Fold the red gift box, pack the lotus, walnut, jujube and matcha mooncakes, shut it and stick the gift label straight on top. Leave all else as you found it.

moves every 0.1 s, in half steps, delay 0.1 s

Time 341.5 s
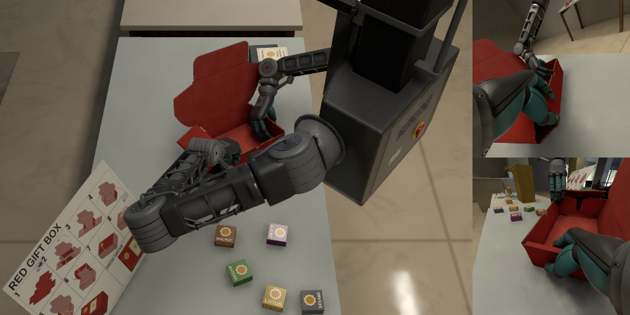C551 R530850560533583456427492432004t517538623i524556625m505558624r488558621e606774581 L497827509504600508452509413035t515477625i521429625m503426626r488428622e457747405

R498500496497500500500 Lm501504499
L503498500i500498500m501503499
Li499497500
Lm501503499
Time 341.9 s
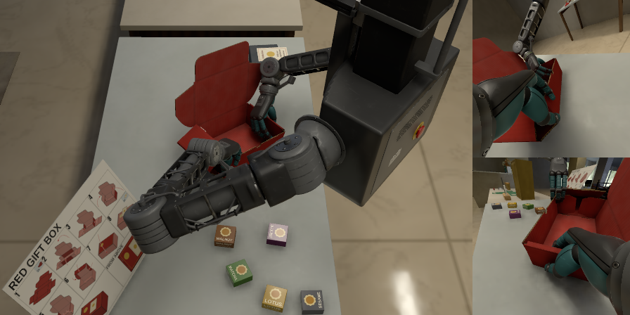C551 R530850560532585457428492431004t516538623i523556624m505557624r488558621e608774582 L497827509504600508452508413033t515477625i521431625m504428625r488428622e457747405

Li499496501
L501498499
Rt503522490i497489495m499496498r500498500 L501472499i499496501
Rt502517493i497492497m499497499r500499500 L500438500
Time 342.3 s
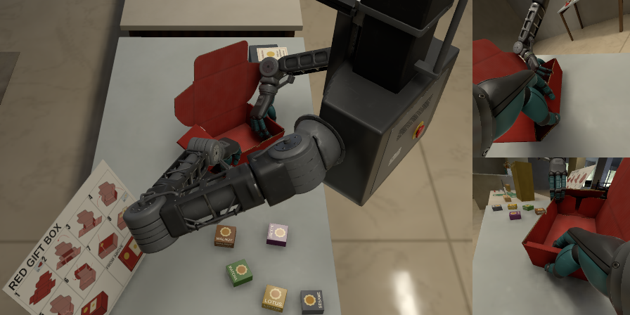C551 R530850560532584456428492431004t516538623i523556624m505557624r488558621e608774581 L497826509504600508452508413034t515477625i521430626m504428625r488428622e457747405

R500504494501504499500t502513495i498494498m500498500 L497422500m501505499
R498502493506506503500t502511496i499495499 L497428500
R500500492512508508500t502510497i499496499m500498500 L502456507503502497500m500501500
R500498492517510514500t502509497m500499499r500499500 L505484521506506497500i501502499m500498500
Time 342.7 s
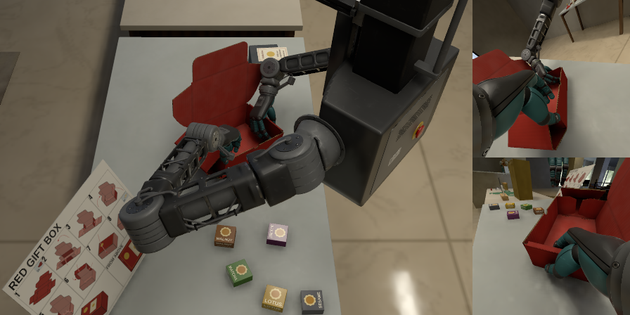C551 R529850559531585457427492432005t515537623i522557625m504558624r488559621e609774581 L497813509504600508452508413033t515477625i520427626m505432625r488428622e456742402

R503496491519508518500t501508497i499496498 L509500541508510494500
R503494494522502520500t501507498m500501500 L509502561514514491500
R501496496525500520500i500495498 L510502575518516489500
R501496496526500522500t500506498m500499500 L513502583519518488500
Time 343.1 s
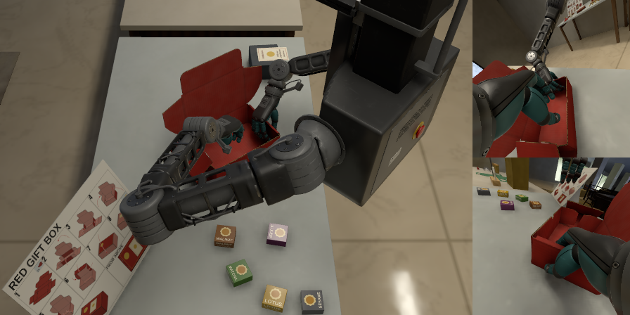C551 R529849557518593468425493435006t516537623i521558625m504558624r488558621e618772583 L498811517509599513447516417033t515477625i521429625m504430625r488428622e455743408

R505498494526500522500e539480509 L513502586519520485500
R507498496528498520500m500499500 L513502586518520484500
R506498497526498519500 L511502579516518485500
R504498496522500518500i500496499 L511502565514516488500
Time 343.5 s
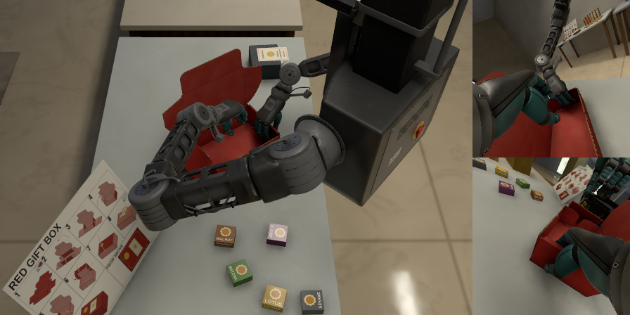C551 R529849557502599490426494433006t516537624i521558625m504558624r488558621e626768584 L502811537523594525437534430033t515477625i521429625m504430625r488428622e456753423

R501500496513500512500t499506498 L507502539510510493500e514524535
R500500497506500505500
R499500499 L497500503
hold
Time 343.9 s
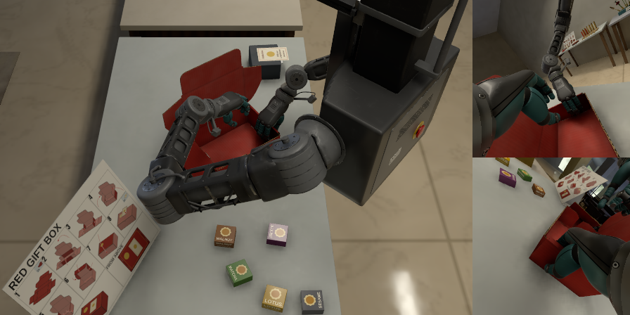C551 R529849557494600498426495433006t516537623i521558625m504558624r488558621e630766584 L504811545530591529435541436033t515477625i521429625m504430625r488428622e459759431

hold
hold
L499502499
R497500500 L497500500
hold
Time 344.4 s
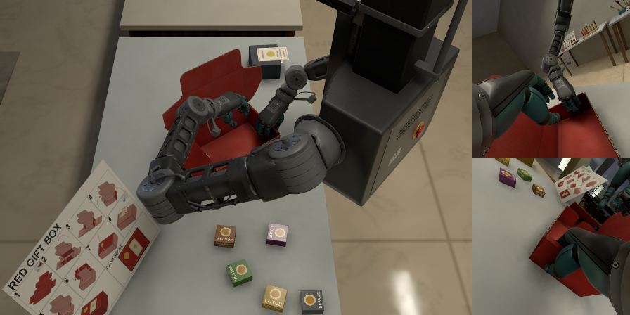C551 R530849557495600498426495433006t516537623i521558625m504558624r488558621e630766584 L503811545529591529435541436033t515477625i521429625m504430625r488428622e459759431

L499500501
hold
hold
Lt502499500i500498501m499499501
Lt524488499i501488501m499490503r500498501
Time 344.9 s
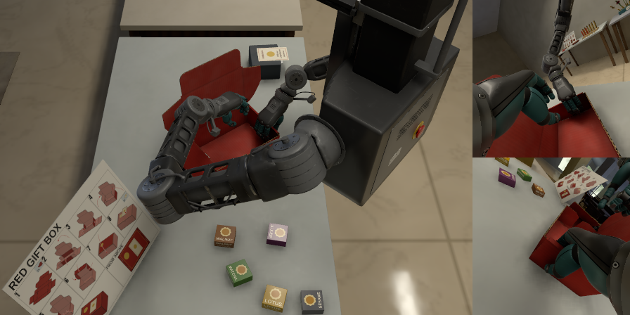C551 R529849557495600498426495433006t516537623i521558625m504558624r488558621e630767584 L503811545529591529435541436033t515477625i521429625m504430625r488428622e459759431

Lt546469488i503456493m499467504r499485502
Lt548450471i504443482m500437490r497454495
Lt525441458i504450476m501438480r496438481
Lt494447459i503471478m501456475r497453479
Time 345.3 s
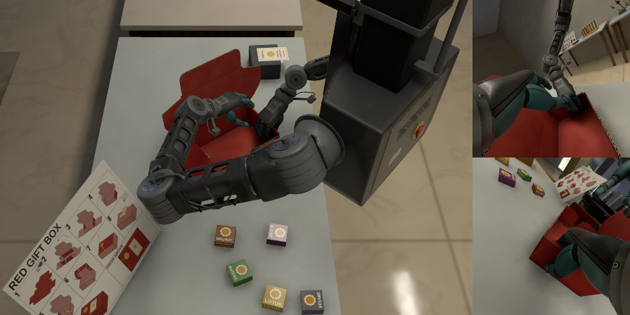C551 R529849557495600498426495433006t516537623i521558625m504558624r488558621e630767584 L503811545529591529435541436044t561448614i524387620m503392628r486407624e459759431

Lt489470475i501487487r498475481
Lt493489491i500498498m500494494r499492492
Lt500503504i498533519m500514511r500501501
Lt499515516i496582511m500570521r502536520
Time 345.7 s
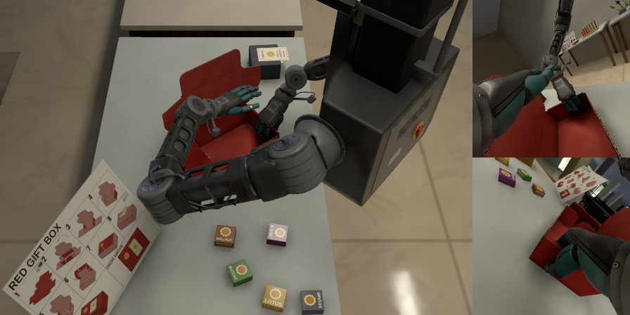C551 R529849557495600498426495433006t516537623i521558625m504558624r488558621e630767584 L503811545529591529435541436030t560398574i526358599m504349604r483358600e459759431

Lt488526523i495592469m501605487r505587508
Lt477528520i496558445m501584449r507596462
Lt479520511m501537442r505561441
Lt487510505r502516457
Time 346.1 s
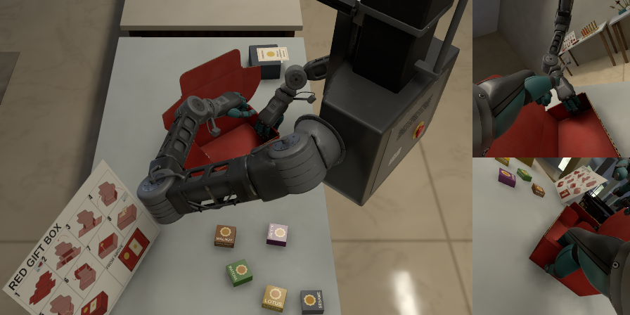C551 R529849557495600498426495433006t516537623i521558625m504558624r488558621e630767584 L503811545529591529435541436000t548422598i521458579m505455596r488447606e459759431

Lt495505502i500500496
Lt498503501m500500497r500499494
Lt491505506
Lt496507507
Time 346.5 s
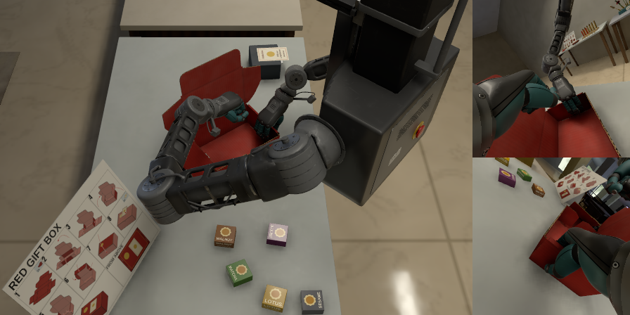C551 R529849557495600498426495433006t516537623i521558625m504558624r488558621e630767584 L503811545529591529435541436000t535432602i521458564m505460565r490463563e459759431

Lt502507506
Lt506508505
Lt505508505
Lt503508505
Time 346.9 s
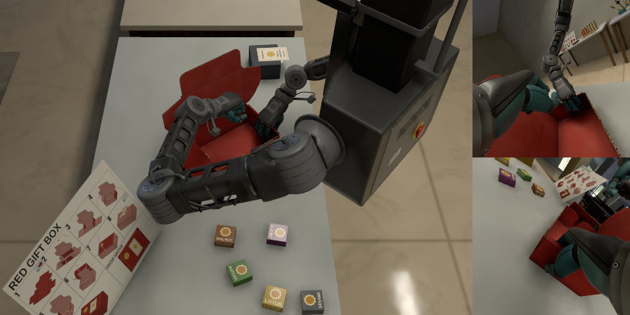C551 R529849557495600498426495433006t516537623i521558625m504558624r488558621e630767584 L503811545529591529435541436000t534442610i521458563m505460564r490463559e459759431

Lt501509505
Lt501509504
Lt501509504
Lt501509504
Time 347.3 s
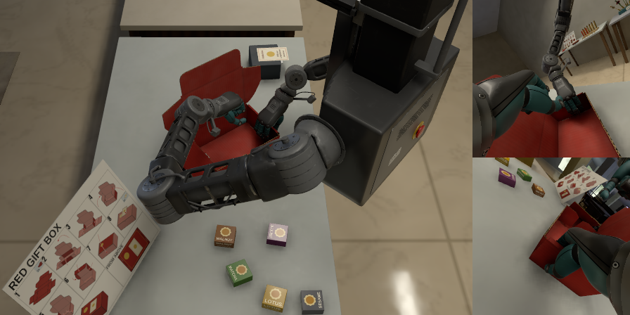C551 R529849557495600498426495433006t516537623i521558625m504558624r488558621e630767584 L503811545529591529435541436000t537451616i521458563m505460564r490463559e459759431

Lt500509503
Lt500509503
Lt500510503
L502504507497502503500t500510502
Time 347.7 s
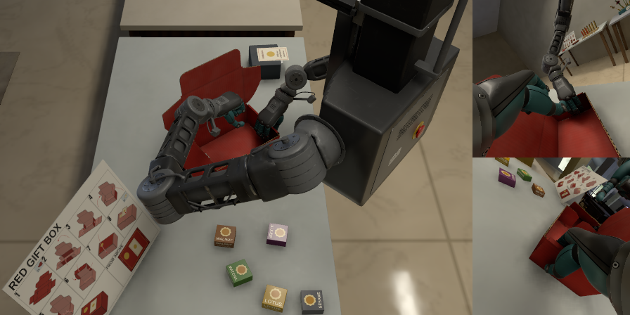C551 R529849557495600498426495433006t516537623i521558625m504558624r488558621e630767584 L503811545529591529435541436000t538464621i521458563m505460564r490463559e459759431

L504514523490504510500t500510502
L507524542485508516500t500509501
L509530555481510520500t500507501
L513534556481512520500t500506501
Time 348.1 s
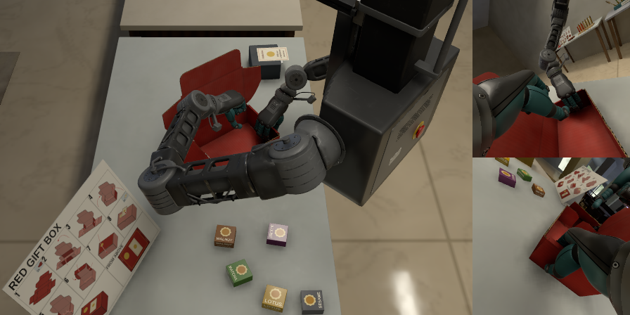C551 R529849557495600498426495433006t516537623i521558625m504558624r488558621e630767584 L504814549524594522431533436002t538476624i521458563m505460564r490463559e460757439

L512534552486510517500t500505500
L514536546491506513500t500504500
L518536539t500505500e529504554
L524536536t500509500e528510543
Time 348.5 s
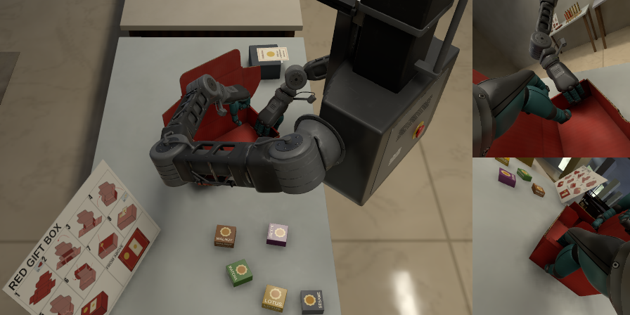C551 R529849557495600498426495433006t516537623i521558625m504558624r488558621e630767584 L506822560514599510423517438009t538483624i521458563m505460564r490463559e465756457

L528536532t500509500
L532534530t500508500
L529530527t500506500
L522524520t500505500
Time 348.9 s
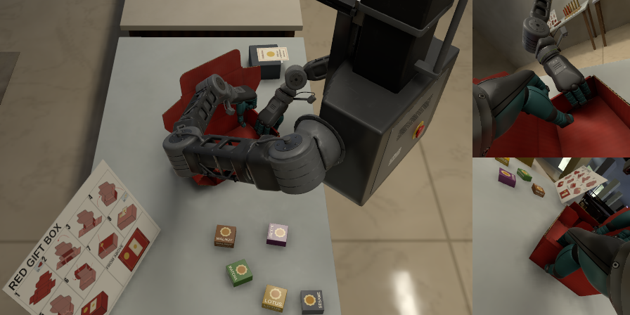C551 R529849557495600498426495433006t516537623i521558625m504558624r488558621e630767584 L512829567513599510423516438019t538492624i521458563m505460564r490463559e472759465

L510512510
Lt499504500
Lt501504499
L500500500t503505499
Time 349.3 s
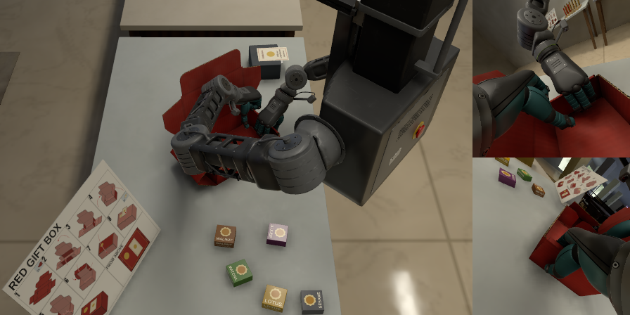C551 R529849557495600498426495433006t516537623i521558625m504558624r488558621e630767584 L515832570513599510423516438024t538498624i521458563m505460564r490463559e475761468

L501504501
L500514503t501504499
L500524503t500504499
L500528503
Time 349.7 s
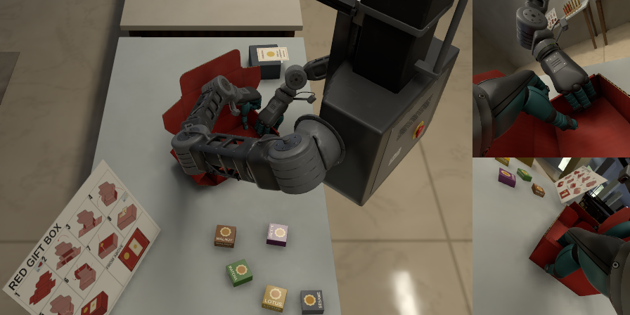C551 R529849557495600498426495433006t516537623i521558625m504558624r488558621e630767584 L515833570513599510423516438029t540503623i521458563m505460564r490463559e476761469

L500528503t499504500
L499526501t499504499
L500524500t499503499
L499518499t497503500
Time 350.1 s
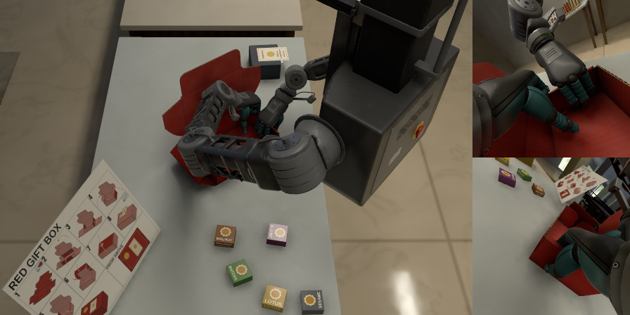C551 R529849557495600498426495433006t516537623i521558625m504558624r488558621e630767584 L515839570513599510423516438035t539509623i521458563m505460564r490463559e479765470

L497518497t497504499
L496522496499498501500t498502500
L494524495t500501500
Lt500503499
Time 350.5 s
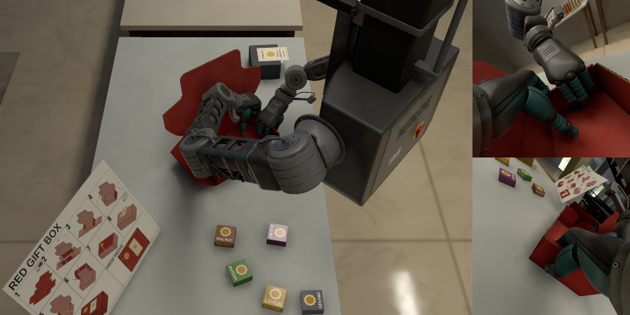C551 R529849557495600498426495433006t516537623i521558625m504558625r488558621e630767584 L515840571513598512423518438039t536513622i521458563m505460563r490463559e480766470

Lt500501500
Lt500498500
Lt500496501m500500501
Rt499510497i499492498m500498500r500499500 Lt501495501
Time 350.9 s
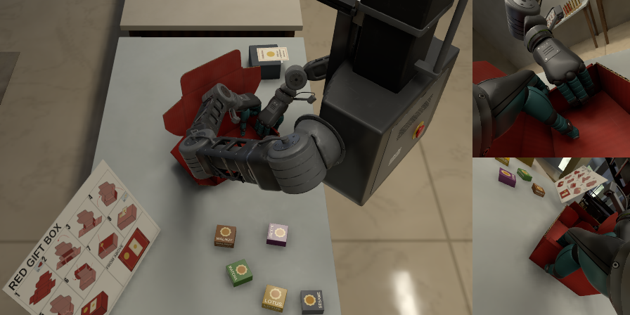C551 R529849557495600498426495433006t516537623i521558625m504558625r488558621e630767584 L515840571513598512423518438039t536513622i521458563m505460563r490463559e480766469

Rt501519493i499487495m500496498r500498499 L493524493t500498501
R500500500t502524489i499484493m500494497r500497499 Lt500498501
R499502499 L491526492t500499500
Rt501524490i499483493m500494498
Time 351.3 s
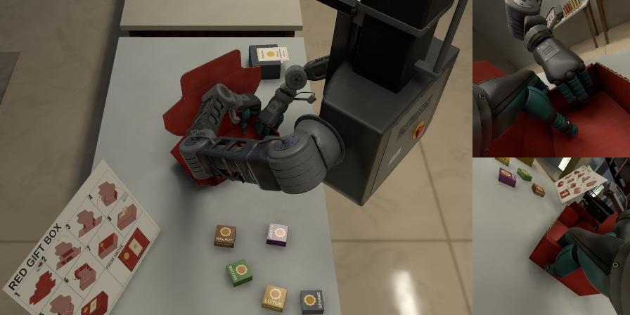C551 R529849557495600498426495433004t516538623i521558625m504557624r488556621e630767584 L515841571513598513423518438035t537509623i521458563m505460563r490463559e480766469

L490526490
R499502499i498484494 L490528490
hold
hold
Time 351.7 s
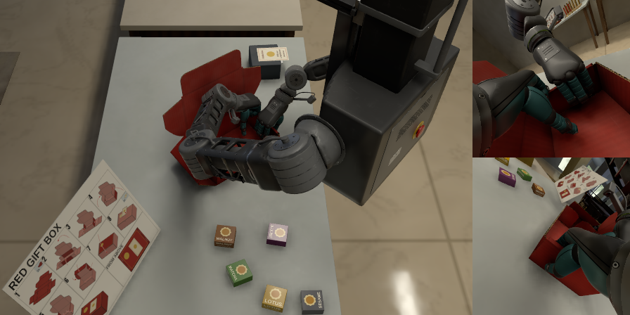C551 R529849557495600498426495433003t516538623i522557625m503557625r488556621e630767584 L515841571513598513423518439034t537508623i521458563m505460563r490463559e480766469

hold
Rt501512496i500491497m500497499r500499500 L490520490
Rt501500500i501500500m500499500r501500500 L490514490e499492507
Rt500498500i500502500m500502500r500502500 L491506492m500500499
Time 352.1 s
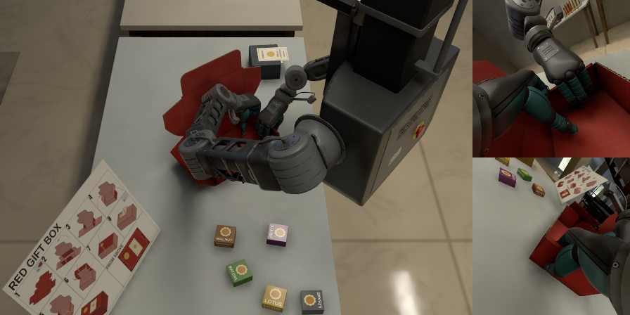C551 R529849557495600498426495433004t515538624i521558626m503557625r488556621e630767584 L515841571513598513423518439035t537508623i521458563m505460564r490463559e480766469

Rt500496500i500504500m500504500r500505500 L493496493
Rt499490500i499510500m500509500r500509500 L494482495
R501502499t499489500m500509500r500509500 L499468499
Rt500492500i500505499 L496464499
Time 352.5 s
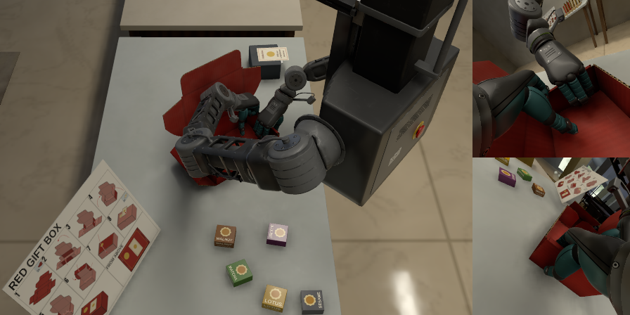C551 R529849557495600498426495433019t515530624i521565626m503564625r488563621e629767584 L514838569512599511423516438034t537508623i521458563m505460563r490463559e478764469

Rt500497500m501502500r499503500 L496468496
Ri501500500 L497480497
hold
hold
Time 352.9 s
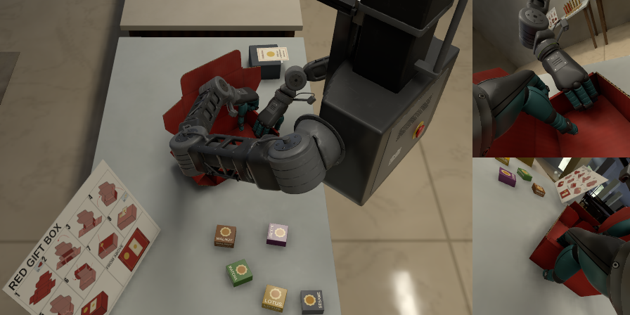C551 R529849557495600498426495433028t515525624i521568625m504568625r487568621e630767584 L513833569512599510423516438034t537508623i521458563m505460563r490463559e474761467

hold
Rt500504500i500495500m500496500r500496500 L490484488
L479464475
Rt500504500i500495500m500496500r500496500 L469452463t501500500
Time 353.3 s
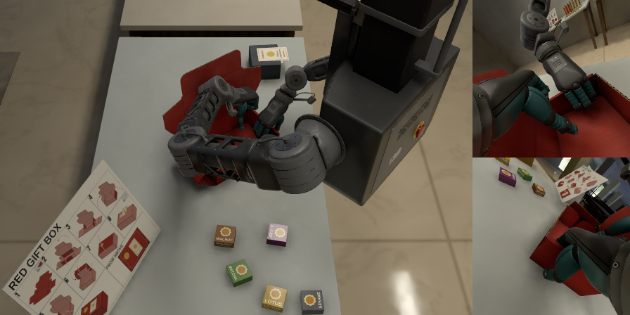C551 R529849557495600498426495433026t515526624i521567626m504567625r487567621e630767584 L513832568513599510423516438034t537508623i521458563m505460563r490463559e473760466

Rt500503500i500495500m500496500r500496500 L464450453e453468451
Rt500503500i500495500m500496500r500496500 L454448438e448464433
Rt500503500i500494500m500496500r500496500 L442446419499498499500t499500500e447466413
Rt500503500i500494499m500496500r500496500 L430446396500496497500e449468387
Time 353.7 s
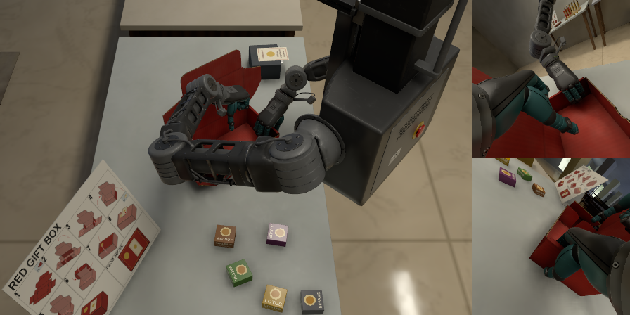C551 R529849557495600498426495433014t515531624i521560626m504560625r487561621e630767584 L503819556512599511424516437034t538508623i521458563m505460563r490463559e463754455

Rt500503500i500499499m500496500r500496500 L424450382500496497500e457466373
Rt500504500m500495500r500496500 L421460383500496497500t500503499e471470372
R500500500t500499500m500495500r500496500 L421472388500494497500t500501500e486474380
Ri500501500m500498500r500496500 L426492398499494499500t500499500
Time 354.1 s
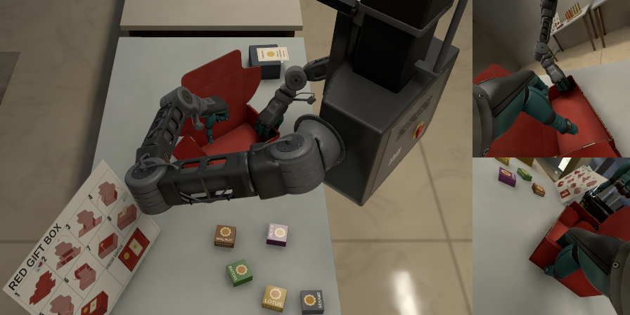C551 R529849557495600498426495433008t515534624i521558625m504556626r487556621e630767584 L487809532513598512426517435036t537510622i521458563m505460563r490463559e454747429

Rt500507498i499498499 L429510409500494500500
Rt501515496i499494498m500498498 L436522424500494500500t500499500
Rt502519494i499491497m500497498r501498499 L447524437499494499500t500503499
Rt501516495i500493498r501497499 L467516462t500501500
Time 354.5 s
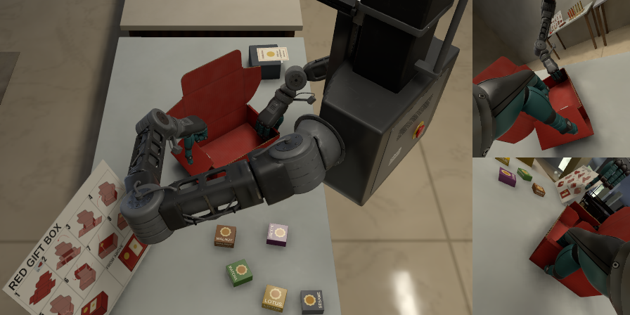C551 R529849557495600498426495433005t515535624i521556624m504555625r487554622e630767584 L472811514512598513430518431034t537508623i521458563m505460563r490463559e455744409

Ri500492498m500495498 L488506486t500499500
Lt501498501
Lt500499500
Lt499502500i500500501
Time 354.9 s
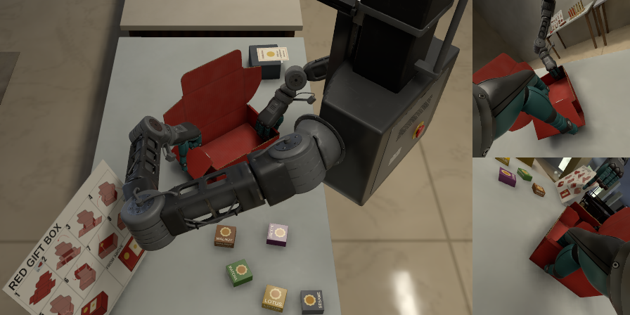C551 R529849557495600498426495432004t515536624i521556625m504555625r488553622e629767584 L469813511513598512430518431035t537509623i521458563m505460563r490463559e456744405

Lt497502500i500505513m500501505
Lt491503500i500500540m500501522r500503514
Lt484502500i501470558m500474553r499490545
Lt483502500i500437545m499442555r498452560
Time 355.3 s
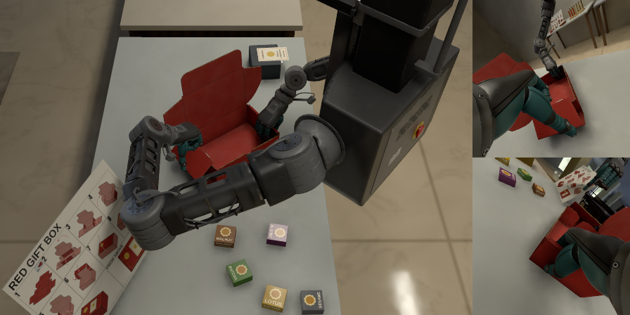C551 R529849557495600498426495432004t515536624i521556625m504555625r488553622e629767584 L469813511513598512430518431033t531511623i521463594m505463579r490466569e456744406

Lt488501500i500442519m499441536r498436545
Li500467500m499464509r499449516
Li500487497m500482499r500477500
Lt499500500r500486497
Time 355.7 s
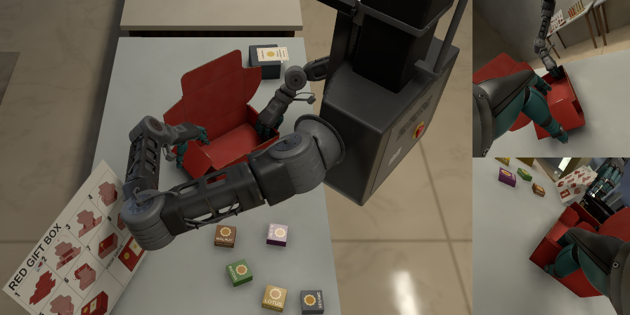C551 R529849557495600498426495432004t515536624i521556625m504555625r488553622e629767584 L469813511513598512430517431096t516512623i521399626m504402627r488404624e456744406

R501500501 Lt499495501i500505500m500504499r500500498
R512500508 L504508507504496496500t499489502i500512501m500511500r499509499
R525498518 L510514512511492491500t500486501m500512500r500511500
R533498526 L516520518515490487500t500488500i500506498m500505500r500505500e507518498
